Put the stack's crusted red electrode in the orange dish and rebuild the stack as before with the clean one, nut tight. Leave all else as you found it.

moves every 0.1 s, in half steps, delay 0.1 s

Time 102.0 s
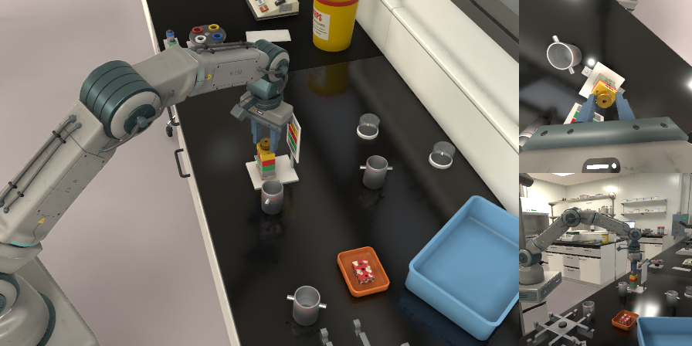C546 R503711472500600500413500549036e446629410

R499500498502370499500
R500500500502370499500
R500500500503370497500
R500500500503370497500
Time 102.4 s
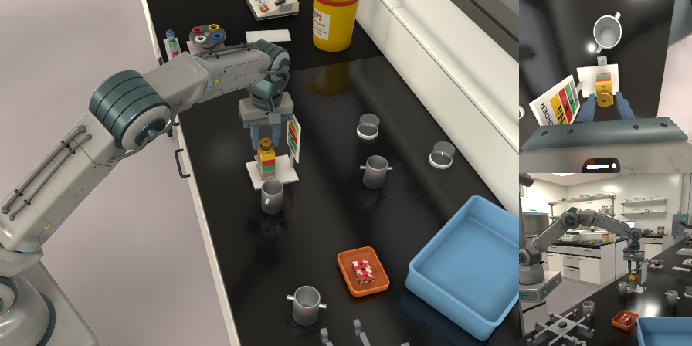C546 R503711472500600500407500462036e450630406

R500500500503370497500e526516478
R500500500502370499500
R500500500503372497500
R500500500503372497500
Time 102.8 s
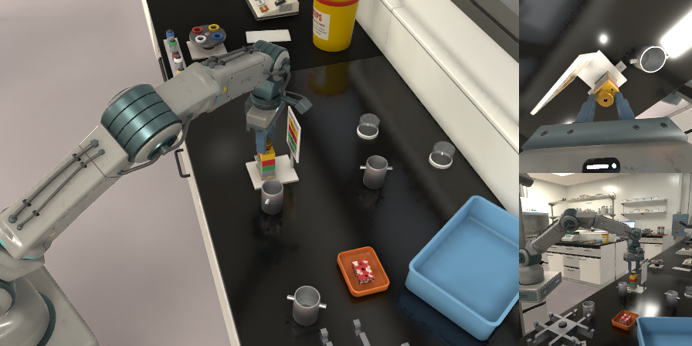C546 R503712472499600500472500404036e455633401

R499500498503370497500
R499500498503376497500
R500500500502404499500
R500500500502434499500
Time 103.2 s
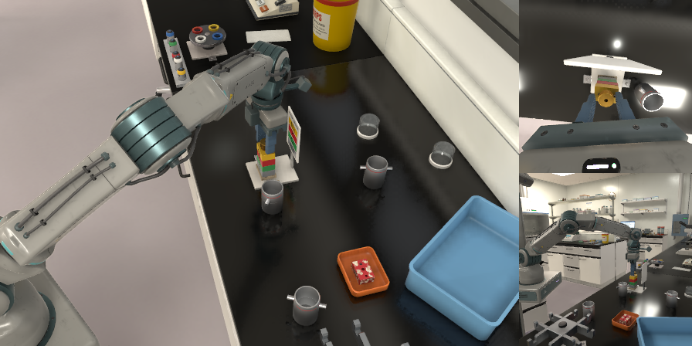C546 R502712473500600501554501416036e459636398

R500502500502452499500
R500500500502458499500
R500500500500458500500e509512492
R498500501500460500500e530536479
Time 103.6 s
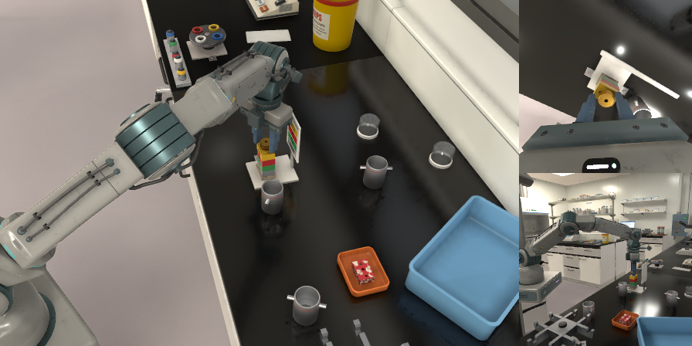C546 R502712472500600500579500439036e460638397

R502500499500474500500e531538478
R503498497502490499500
R500498500
hold
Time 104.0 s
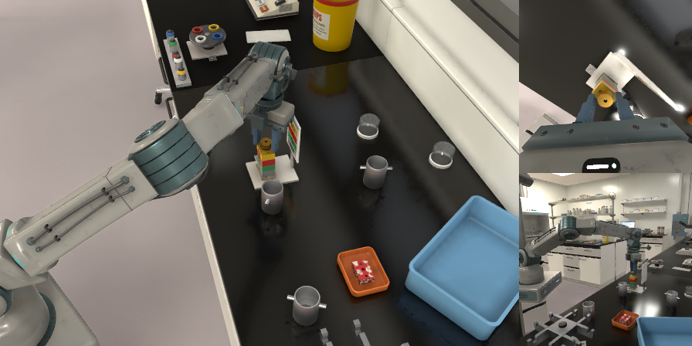C546 R503712472500600500588500452036e465643393

hold
R502500499498550501464
R502500499497600503500
R498498501497628503500e485484510
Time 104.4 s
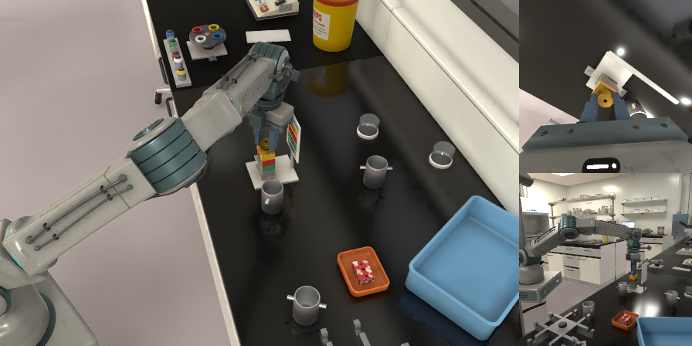C546 R503712472500600500576500435027e464642394

R500498500498628504500
R500498500498630504500
R500498500498630504500
R500498500497630503500
